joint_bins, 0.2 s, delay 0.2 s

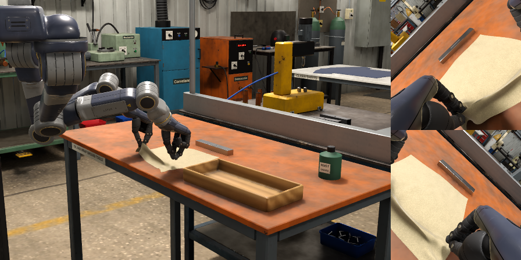R joints -81 52 94 114 -27 -74 -46, 451 -88 43, 1 0 -100, 97 25 1, 0, tips 15 46 122, 24 50 125, 5 46 123, -10 41 63, -21 39 57. L joints 48 23 -80 118 2 -91 37, 430 108 42, 0 0 -100, -100 2 0, 0, tips 15 -37 125, 24 -47 125, 8 -48 126, -10 -43 56, -22 -42 51. Torso joints 603. Base. Camera -252 -1469 499, 48 85 -23, 87 -49 0

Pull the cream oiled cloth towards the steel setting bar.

128 127 128 127 129 128 127 34 128 115 128 129 139 129 128 138 129 128 128 129 128 128 129 128 128 128 128 128 128 128 0 128 128 128 128 128 128 128 128 128 128 128 128 128 128 128 128 128 128 128
